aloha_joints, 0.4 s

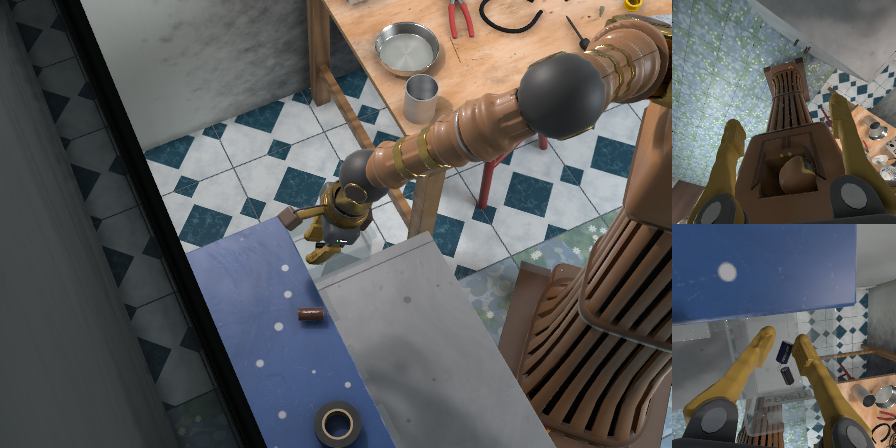R joints 131 13 -49 107 64 -22 -32, 365 -600 260, 14 -31 -94, -91 -42 0, 22. L joints 129 5 88 88 128 93 -97, 361 -51 508, 0 1 -100, 0 -100 -1, 100. Torso joints 618. Camera 900 -374 1430, -44 -16 -88, -34 94 0
[2.252, 0.090, 1.530, 1.530, 2.229, 1.625, -1.698, 1.00, 2.290, 0.222, -0.858, 1.862, 1.124, -0.389, -0.566, 0.22, 0.618]

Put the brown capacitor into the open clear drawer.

[2.252, 0.090, 1.530, 1.530, 2.229, 1.625, -1.698, 1.00, 2.334, 0.110, -0.983, 1.863, 1.038, -0.550, -0.470, 0.22, 0.618]
